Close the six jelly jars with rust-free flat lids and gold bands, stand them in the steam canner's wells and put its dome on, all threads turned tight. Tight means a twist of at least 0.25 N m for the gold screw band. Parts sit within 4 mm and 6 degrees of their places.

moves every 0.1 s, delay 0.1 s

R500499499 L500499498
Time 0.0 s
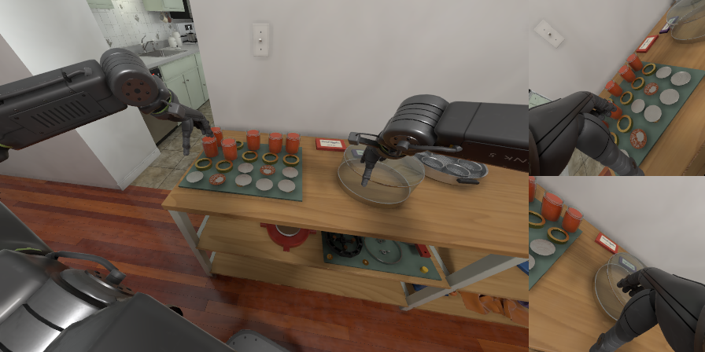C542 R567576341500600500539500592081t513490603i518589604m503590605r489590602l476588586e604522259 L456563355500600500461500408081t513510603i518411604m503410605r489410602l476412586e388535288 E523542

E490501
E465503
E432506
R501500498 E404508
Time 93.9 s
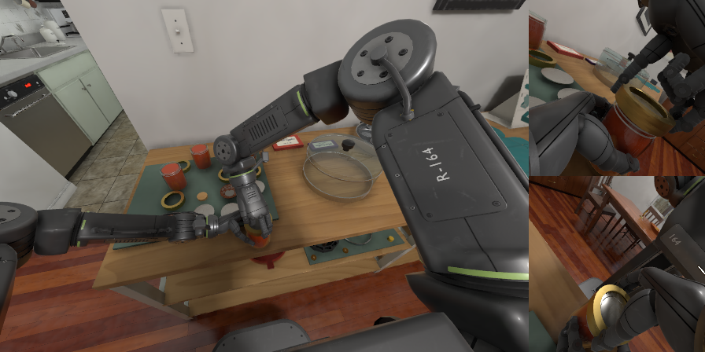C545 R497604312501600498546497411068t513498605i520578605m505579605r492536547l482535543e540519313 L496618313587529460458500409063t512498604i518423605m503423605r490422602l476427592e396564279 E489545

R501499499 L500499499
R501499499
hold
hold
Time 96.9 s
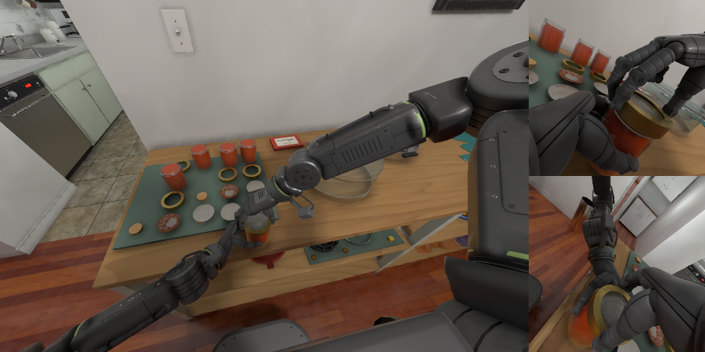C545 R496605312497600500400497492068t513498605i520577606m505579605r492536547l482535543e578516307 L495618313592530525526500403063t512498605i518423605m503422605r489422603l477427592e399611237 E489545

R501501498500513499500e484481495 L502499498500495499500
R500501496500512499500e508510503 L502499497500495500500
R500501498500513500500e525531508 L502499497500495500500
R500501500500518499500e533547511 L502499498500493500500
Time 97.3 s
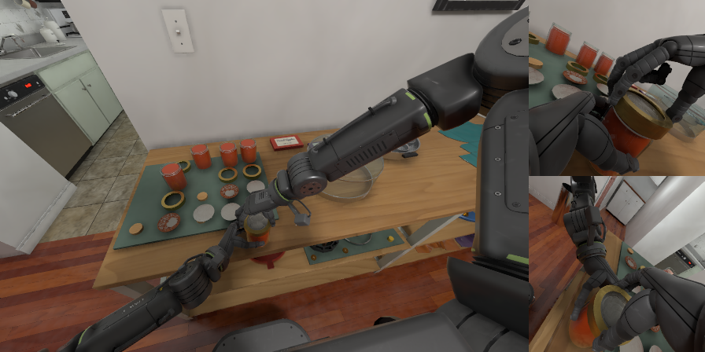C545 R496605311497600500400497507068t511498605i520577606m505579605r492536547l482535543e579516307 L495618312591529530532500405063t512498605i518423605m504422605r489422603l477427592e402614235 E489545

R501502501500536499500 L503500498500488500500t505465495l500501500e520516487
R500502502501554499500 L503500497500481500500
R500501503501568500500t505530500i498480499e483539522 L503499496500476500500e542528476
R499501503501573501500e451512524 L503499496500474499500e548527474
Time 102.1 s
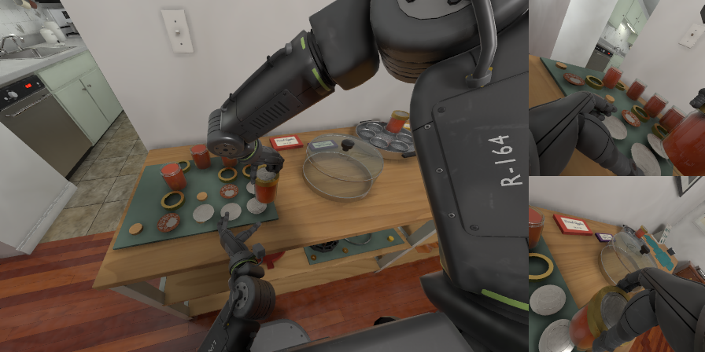C545 R503587350503600502570497571068t512497605i519577606m505578605r492536547l482535543e542503303 L476608321529529591595500469081t513510603i518413605m504410605r489410603l476412586e449630218 E489545

R517497573503463500500t501531501e550532527 L432472528501505501500
R517498573503463500500e551540526 L431473528500506500500
R516498573504463500500e550550525 L430474527500506500500
R517498573504464500500e543557524 L430475528500505500500
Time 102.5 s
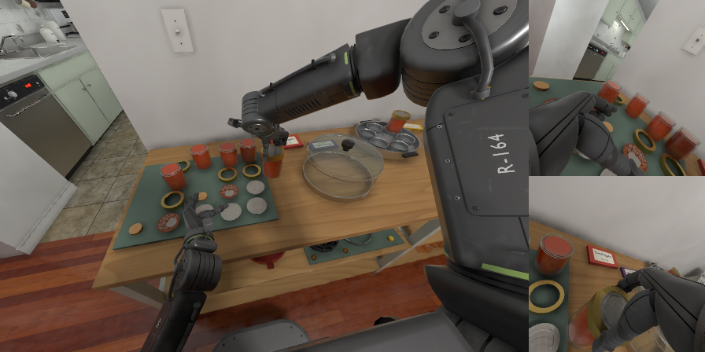C545 R508587376502600504532496594068t512497605i519577606m505578605r492536547l482535543e559516312 L452599331536529588593500462081t513510603i518412605m504410605r489410603l476412586e429628227 E489545

R519500574503465501500e529554519 L430476529501505500500
R520502573503467501500e511548516 L430478530500505500500
R518504569503471501500t502531501e492544515 L435482528500504500500
R514505561504476501500 L442486526500503500500
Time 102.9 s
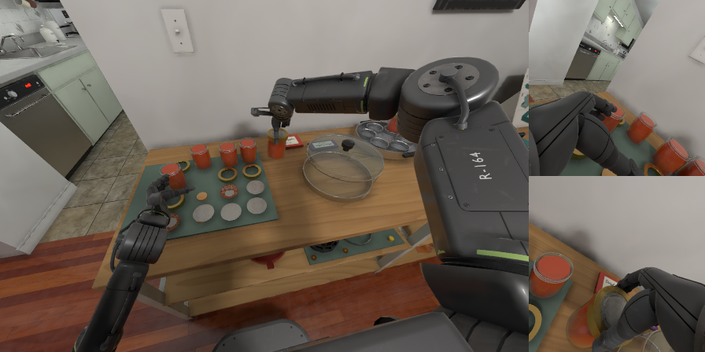C545 R513587398500600505498495600068t512497605i519577606m505578605r492536547l482535543e565533318 L432593340541529586590500457081t513510603i518412605m504410605r489410603l476412586e409619232 E489545

R511506548504482501500 L454491521
R508506533503488501500 L467495516500501500500
R505504519502493501500 L481497509
hold
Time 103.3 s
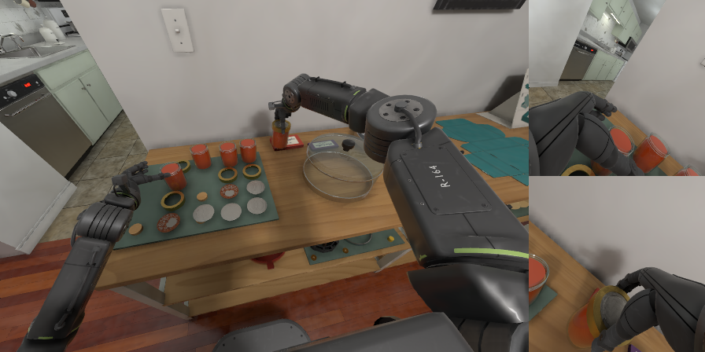C545 R517590414498600507477493597068t513496605i519577606m505578605r492536547l482535543e556544321 L417590347544529585589500454081t513510603i518412605m504410605r489410603l476412586e401613234 E489545

L497499500
hold
R501498498501500500500
hold
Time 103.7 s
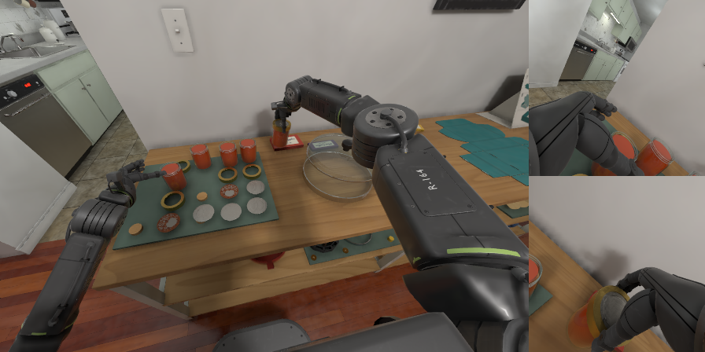C545 R517590416497600507475492597068t513496605i519577606m505578605r492536547l482535543e555545321 L415589348544529585589500454081t513510603i518412605m504410605r489410603l476412586e400612235 E489545

hold
hold
R500497498
B500499500
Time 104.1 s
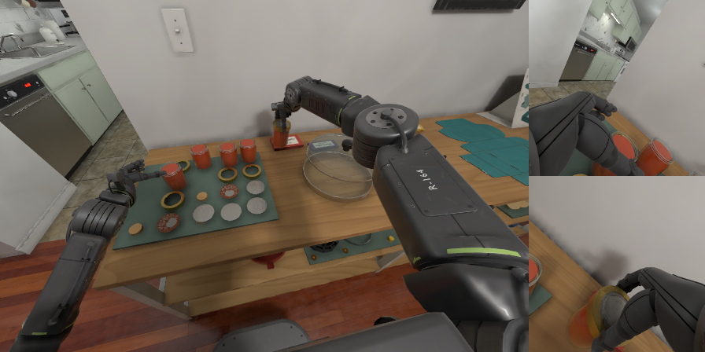C545 R517591416497600508475492597068t513496605i519577606m505578605r492536547l482535543e555545321 L415589348544529585589500454081t513510603i518412605m504410605r489410603l476412586e401612235 E489545

B501494500
B502487500
Rt502531501m500483498 B503479500
B504471499
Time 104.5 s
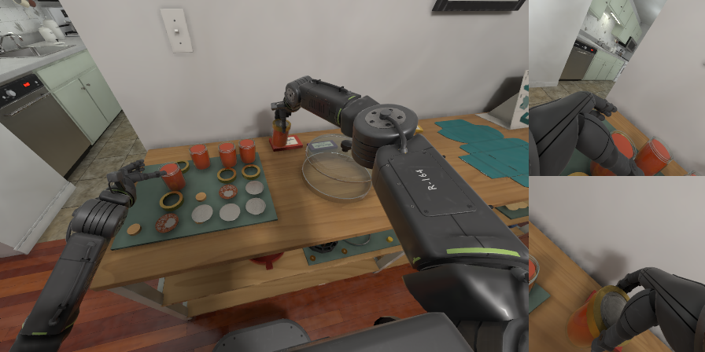C545 R517590416497600508475492597068t513496605i519577606m505578605r492536547l482535543e557545322 L416590348544529585589500454081t513510603i518412605m504410605r489410603l476412586e403612236 E489545

B505463499
B505457499
B506451499
B507446499
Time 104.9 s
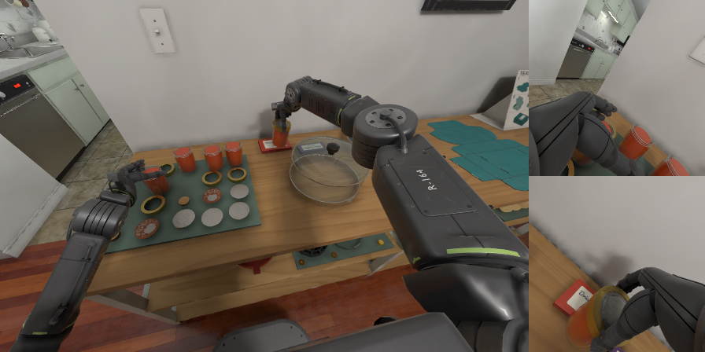C545 R517591416497600508475492597068t514496605i519577606m505578606r492536547l482535543e558545322 L416590348544529585589500454081t513510603i518412605m504410605r489410603l476412586e404612236 E489545

B508441500
B508437499
B509434499
B509432499
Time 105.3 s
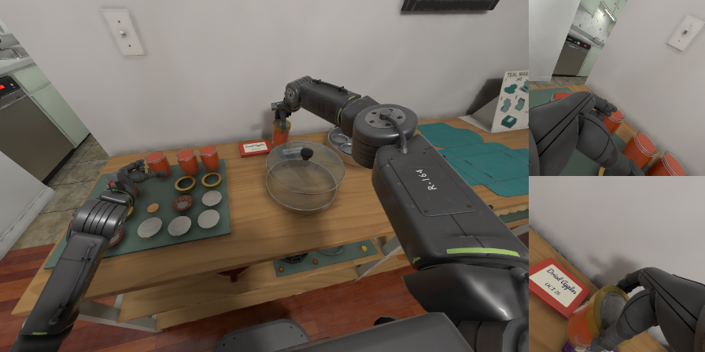C545 R517591416497600508475492597068t514496605i519577606m505578606r492536547l482535543e559545322 L416590348544529585589500454081t513510603i518412605m504410605r489410603l476412586e404612236 E489545

B509430499
B509430499
B509430499
B509432499
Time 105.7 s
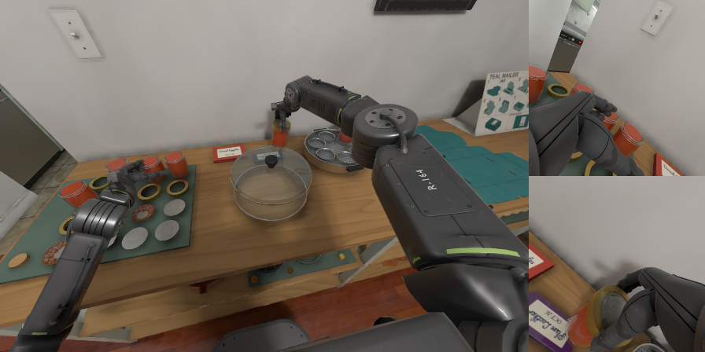C545 R517591416497600508475492597068t514496605i519577606m505578606r492536547l482535543e558545322 L415589348544529585589500454081t513510603i518412605m504410605r489410603l476412586e404612236 E489545

Rt500531501i499481500 B509435499
B508438499
B507442499
B507446499
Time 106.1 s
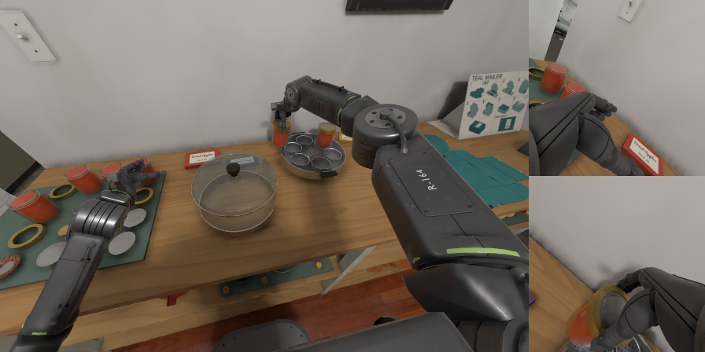C545 R516591416497600508475492597068t513496605i520577606m505578606r492536547l482535543e555545321 L415589348544529585589500454081t513510603i518412605m504410605r489410603l476412586e400612235 E489545

B506452499
B505459499
B505466500
B504472500
